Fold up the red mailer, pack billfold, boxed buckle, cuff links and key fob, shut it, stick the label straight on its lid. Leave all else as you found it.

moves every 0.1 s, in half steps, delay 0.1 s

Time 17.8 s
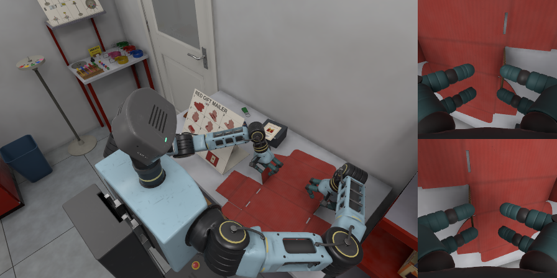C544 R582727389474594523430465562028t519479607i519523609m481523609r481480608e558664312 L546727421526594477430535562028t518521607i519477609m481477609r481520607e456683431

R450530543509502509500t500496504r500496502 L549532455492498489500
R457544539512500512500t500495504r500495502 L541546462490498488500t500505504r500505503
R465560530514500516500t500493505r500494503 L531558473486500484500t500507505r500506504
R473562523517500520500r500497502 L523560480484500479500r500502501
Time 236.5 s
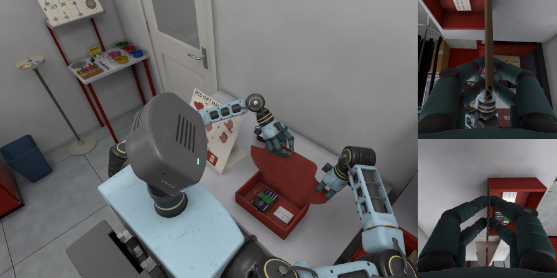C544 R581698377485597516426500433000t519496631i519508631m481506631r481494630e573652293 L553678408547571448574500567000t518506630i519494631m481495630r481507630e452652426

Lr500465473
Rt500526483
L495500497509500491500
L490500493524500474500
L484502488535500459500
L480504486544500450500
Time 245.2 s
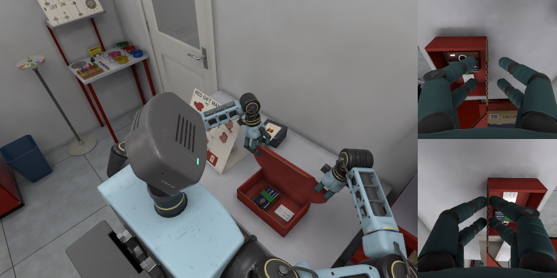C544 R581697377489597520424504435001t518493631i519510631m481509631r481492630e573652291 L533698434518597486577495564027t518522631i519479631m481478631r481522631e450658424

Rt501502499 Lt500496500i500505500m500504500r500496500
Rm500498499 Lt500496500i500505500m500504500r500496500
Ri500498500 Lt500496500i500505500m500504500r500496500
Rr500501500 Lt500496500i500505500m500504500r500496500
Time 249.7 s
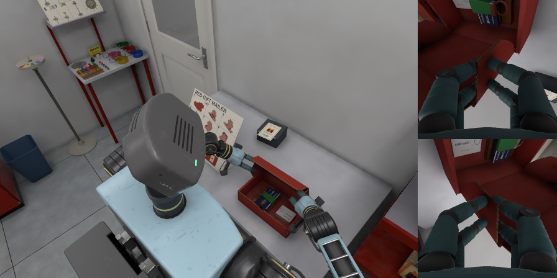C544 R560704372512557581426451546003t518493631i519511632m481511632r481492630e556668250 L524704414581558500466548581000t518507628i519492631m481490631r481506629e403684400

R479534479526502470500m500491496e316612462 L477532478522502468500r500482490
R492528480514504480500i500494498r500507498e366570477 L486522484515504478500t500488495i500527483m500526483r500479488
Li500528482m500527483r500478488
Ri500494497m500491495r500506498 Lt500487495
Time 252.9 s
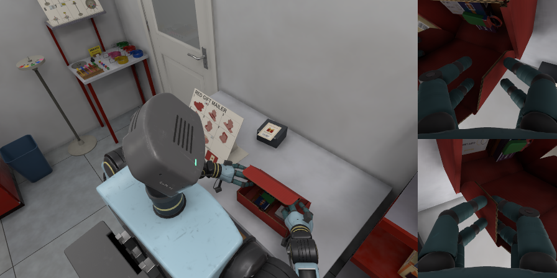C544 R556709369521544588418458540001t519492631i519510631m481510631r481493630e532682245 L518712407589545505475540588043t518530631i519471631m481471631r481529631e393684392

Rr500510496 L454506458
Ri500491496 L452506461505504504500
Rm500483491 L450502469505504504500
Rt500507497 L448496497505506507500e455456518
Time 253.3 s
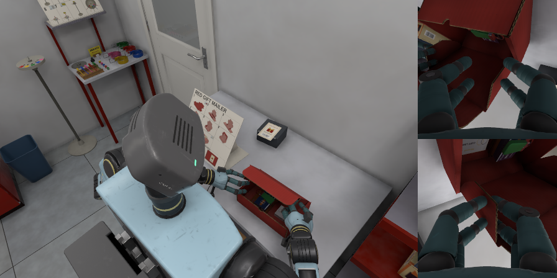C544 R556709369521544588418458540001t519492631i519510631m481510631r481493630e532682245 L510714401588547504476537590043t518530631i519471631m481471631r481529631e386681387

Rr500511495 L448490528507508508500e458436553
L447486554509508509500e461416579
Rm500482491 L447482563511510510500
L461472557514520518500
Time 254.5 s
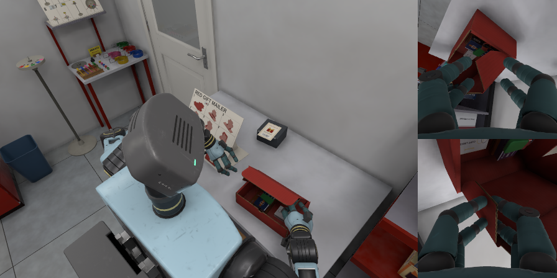C544 R556709369521544588418458540001t518493630i519510631m481509631r481493630e532682245 L504698415549584475525514596043t518530631i519471631m481471631r481529631e401661422

Rt499507498 L538444494517564546500
L539444492517562548500
Rm500480490 L540444491518562549500e665452527
Rm500480489 L545448484519562547500e661422521
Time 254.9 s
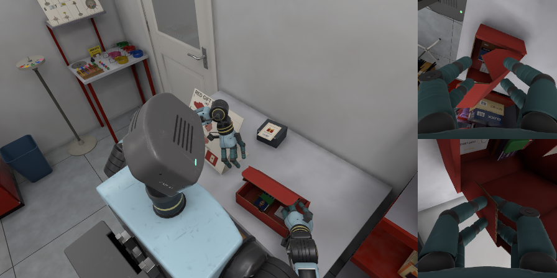C544 R556709369521544588418458540001t518493631i519510631m481509631r481493630e532682245 L509689414515595472553516583043t518530631i519471631m481471631r481529631e428660428

L553452474519562547500e656402509
Rt500507497 L566466452516550539500e647404491
L577482429513536528500e637412474
L584500410508520515500e619426462
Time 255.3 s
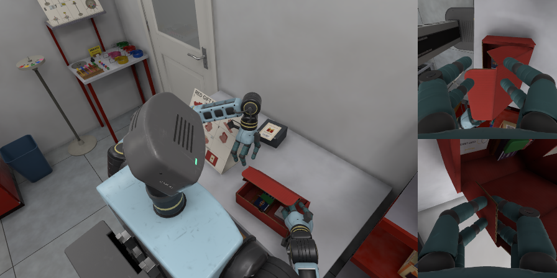C544 R556709369521544588419458540001t518493631i519510631m481509631r481493630e532682245 L519683408484597480572525565043t518530631i519471631m481471631r481529631e453645428

L585514403e602440454
Rm500479489 L578524404e584464450
L567530413e572486448
L544538432
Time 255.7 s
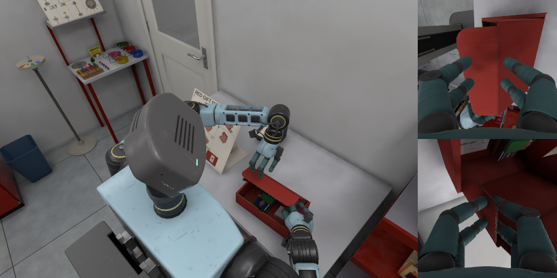C544 R556709369521544588419458540001t518493631i519510631m481509631r481493630e532682245 L532686393479596483573527563043t518530631i519471631m481471631r481529631e469637419

L518542458
Rt501506497m500479488 L501534480
Ri500490496 L495518491499500497500
Lm500499500
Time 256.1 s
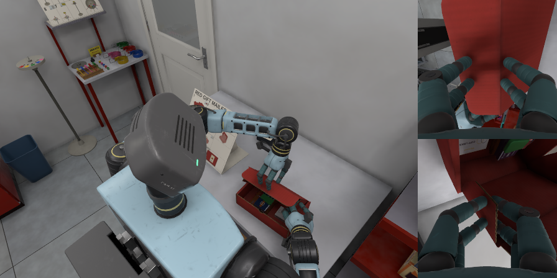C544 R556709369521543588418458540001t519493630i519510631m481509631r481493630e532682245 L535692387480597483573526563043t518530631i519471631m481471631r481529631e472639417

hold
Rm500479488
Lm500499501
Rt500493499i500502498m500490491r500499498 L496504498i500501499
Rt500482499i500514498m500501494r500486499
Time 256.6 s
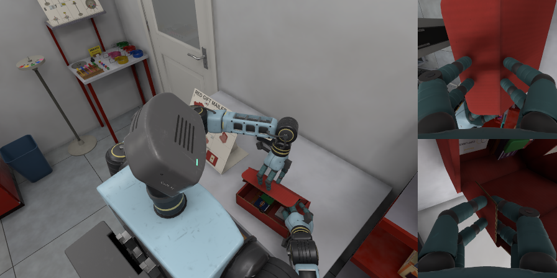C544 R556709369521543588418458539002t519491630i519509631m481509630r481492630e532682245 L535692387480597483573526563043t518530631i519471631m481471631r481529631e472639417

Rt500478500i500518499m500505495r500482500
Rt500480499i500517500m500509497r500480500
Rt500487499i500510501m500512500r500487501
Rt500496500m500514502r500494501 Li500499501
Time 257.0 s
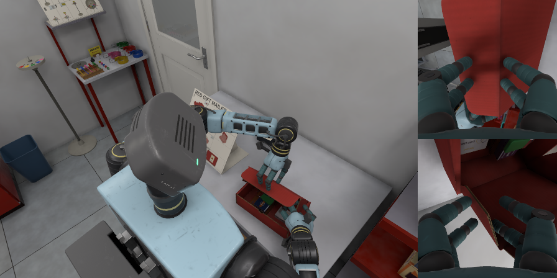C544 R556709369520542588418458539044t519467629i519527630m481515625r481473629e532682245 L535692387480596483574526562042t518530631i519472630m481470631r481529631e472639417

Rt500503502m500514503
Rt500505502i500501501m500513503
Rm500512503r500500501 Lm500502500
Rm500510502
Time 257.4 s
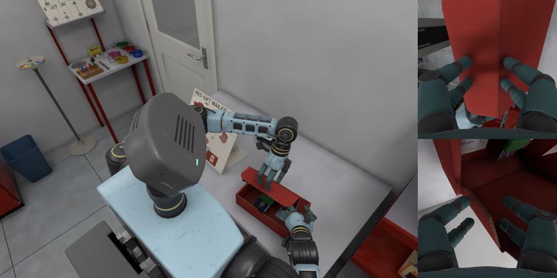C544 R556709369520542588418458539043t519470631i519529631m481528629r481471631e532682245 L535692387480596483574526562043t518530631i519470631m481469631r481529631e472639417

R496502494497496501500t500501500m500507502 Lm500503500
R494514486495484497500e535476488 Lm500504500
R488522474493480496500m500503501e539466479
R477520464493482496500m500501501e514470471 L498506499m500505500
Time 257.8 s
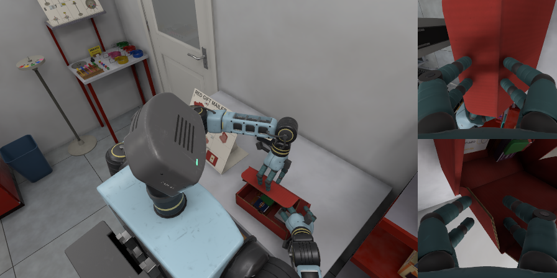C544 R556711367515543589415459534042t519471631i519529631m481534631r481471631e535679243 L535692387480597483574526563043t518530631i519470631m481471631r481529631e472639417

R465514458495488497500m500498500e483480467 L498506499m500501500
R456508458495494497500m500496500e459488465 L497508501
R452506457495496497500m500495500e450492467 L496506500
R454506458495498497500e445492467 Lm500499500
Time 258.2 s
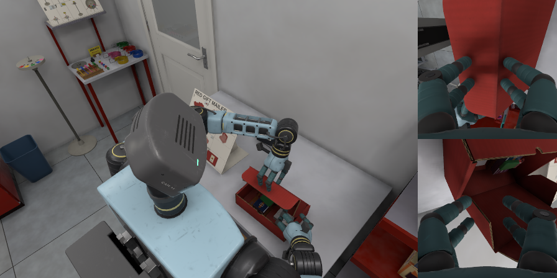C544 R549713360511546588413462531042t519471631i519529631m481531631r481471631e530676237 L535693387480597483573526563043t518530631i519470631m481472631r481529631e472640417

R461504466496498498500e451492472
R475502479e468496484
hold
hold
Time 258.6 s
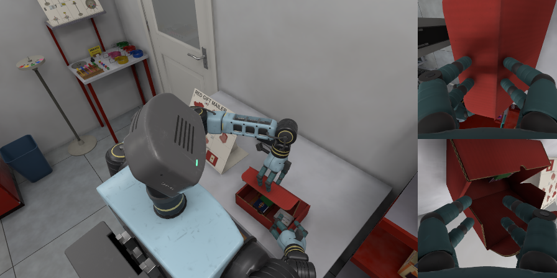C544 R545714355511547587412463531042t519471631i519529631m481529631r481471631e524675233 L535693387481597483573526563043t518530631i519470631m481471631r481529631e472640417

hold
R514494476497498496500e505480485 Li500501499
R530490452493498492500e518454467
R544486432489498490500
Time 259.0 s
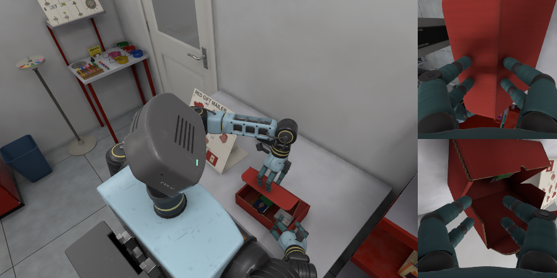C544 R547713352511548587412465531042t519471631i519529631m481529631r481471631e525672231 L535693387481597483573526563043t518530631i519471631m481471631r481529631e472640417

R549484432488496488500
R550482447488482479500
R549484468487466467500
R542486496487450458500
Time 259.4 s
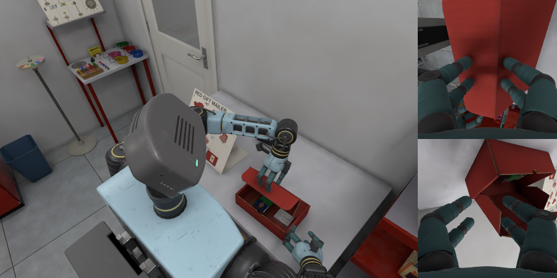C544 R555711342509553584406477525042t519471631i519529631m481529631r481471631e537656225 L535693387481597483573526563042t518530631i519471631m481471631r481530631e472640417

R531488518488444456500
R524490525490450462500
R519492520491460469500e569444549 Li500500501
R515494514493468474500e530484526
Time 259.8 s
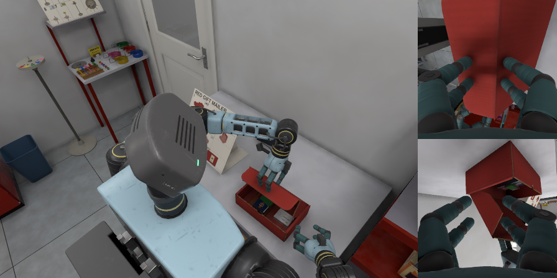C544 R560710346497558582400500497042t519471631i519529631m481529631r481471631e558639235 L535694387480597483573526563043t518530631i519471631m481470631r481529631e472640417

R512494512494468477500
R511492519493460470500
R514492527492450463500 Lr500499500
R516490535490440457500
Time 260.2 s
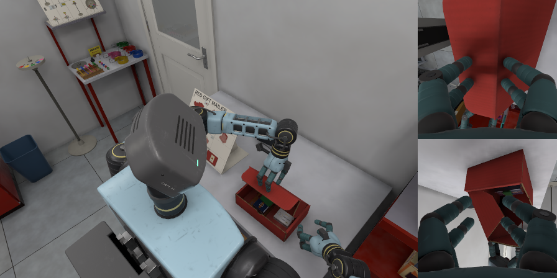C544 R563709348490563577404515475042t519471631i519529631m481529631r481471631e558644236 L535693387481597483573526563043t518530631i519471631m481471631r481530631e472640417

R518490536490438457500
R520490536489436454500 Lr500498500
R520490536489438454500 Li500500499
R520490536490438453500
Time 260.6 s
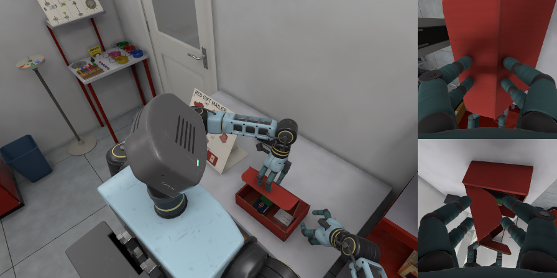C544 R567708354480571568426535442042t519471631i519529631m481529631r481471631e559657244 L535693387480597483573526563043t518530631i519471631m481471631r481530631e472640417

R520490536489438454500
R521492535487438454500 Lr500498500
R521492535487438454500
R521490535490438453500
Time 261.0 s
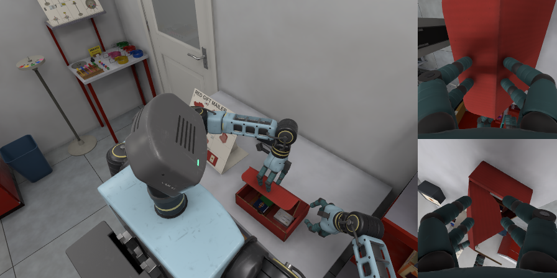C544 R571707360478581555463545419042t519471631i519529631m481529631r481471631e563663256 L535693387481597483573526563043t518530631i519471631m481471631r481529631e472640417

R518490536490438453500e528500574
R518490536489438454500 Li500500501
R518492536489440454500
R519494538489440454500
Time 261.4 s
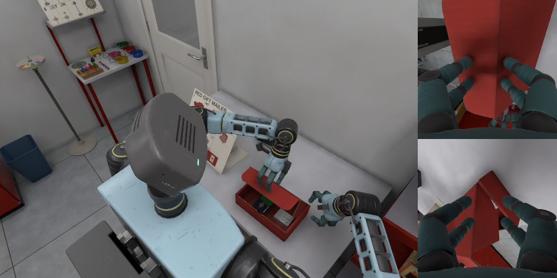C544 R574706366483589542507544410042t519471631i519529631m481529631r481471631e567663268 L535693387481597483573526563043t518530631i519471631m481471631r481529631e472640417

R518496540490440453500
R519500547490438453500
R518508555489440454500
R514528571491448460500
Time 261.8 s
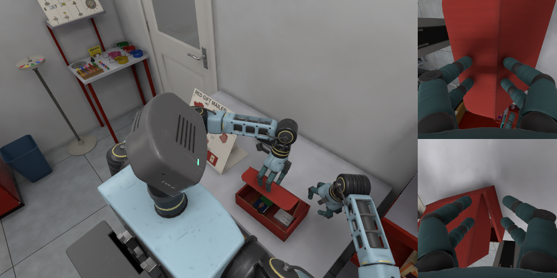C544 R578707373494595532549531418042t519471631i519529631m481529631r481471631e569662280 L535693387480597483573526563043t518530631i519471631m481471631r481529631e472640417

R510550589493462470500
R501570598496478480500 Li500500499r500498499
R490578602
R469574596
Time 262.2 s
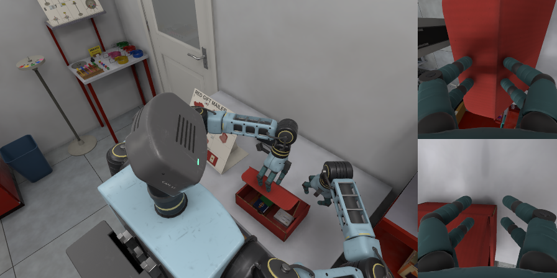C544 R580717389501596527566520427042t519471631i519529631m481529631r481471631e566664298 L535693387480597483573526563043t518530631i519471631m481471631r481529631e472640417

R448566588 L496500498501500498500
R431556578 L492506494510500489500
R422546564 L486512487519498478500i500500501r500499500
R429532537 L481518480528498469500
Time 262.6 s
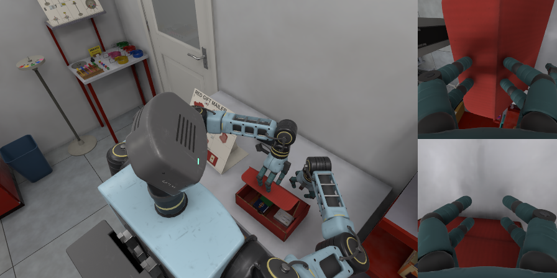C544 R571727403502596527566519428042t519471631i519529631m481529631r481471631e559666312 L535694387485598488574519564043t518530631i519471631m481470631r481528631e470640418

R445518509 L482520478530496466500m500501500
R466506492 L483520480530498466500
R485502490502500501500 L486520482530498466500
L489520486530500466500r500500501
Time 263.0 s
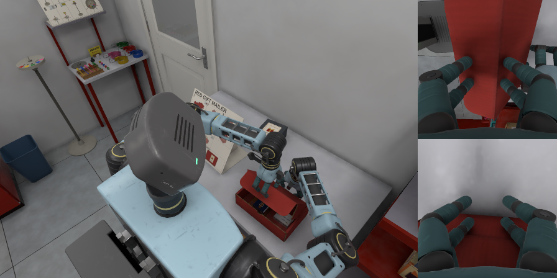C544 R564729404502596528566520427042t519471631i519529631m481529631r481471631e557668312 L532698384505600506574492566042t518530631i519471631m481471631r481528631e465639422

L490522488531500464500i500499500
L493526492530500466500
L494532495527500467500
L500538500519500478500
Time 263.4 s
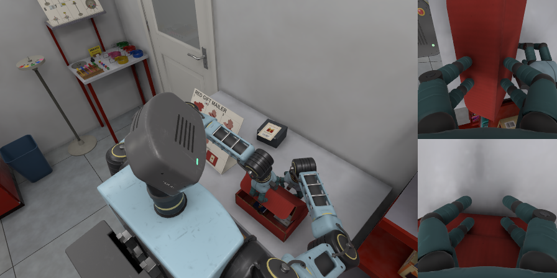C544 R564729404502596528566520428042t519471631i519529631m481529631r481471631e557668312 L532702383525594523570466563043t518530631i519471631m481471631r481529632e463640423

L505544504m500499500r500500499
L509548509501500498500
L509550509496500503500
L505538507r500501500
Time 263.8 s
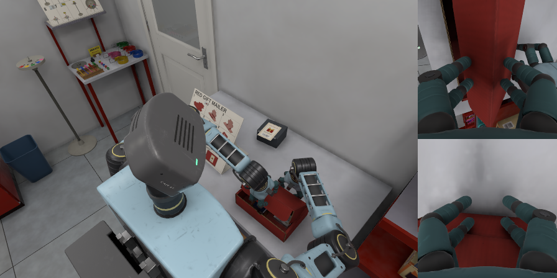C544 R564729404502596528566520428042t519471631i519529631m481529631r481471631e557668312 L533709384529592525569461562044t518530631i519470631m481470631r481529631e463644422

Lm500501500
Rm500501499 Lt500498500i500504499m500504500r500497500
Lt500494499i500510498m500510498r500491498
hold
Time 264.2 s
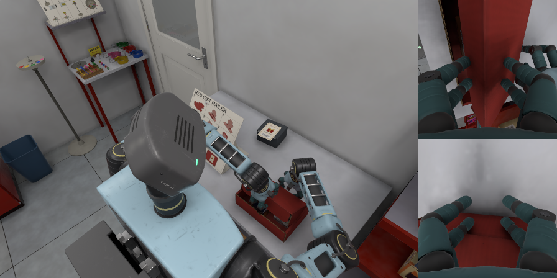C544 R564729404502596528566520428042t519471631i519529631m481529631r481471631e557668312 L533711384529593525569462562043t518529631i519470631m481470631r481528631e463645422

hold
Lm500507499r500493499
Rm500500501 Li500506499
Lt500499500i500504500m500503500r500496500
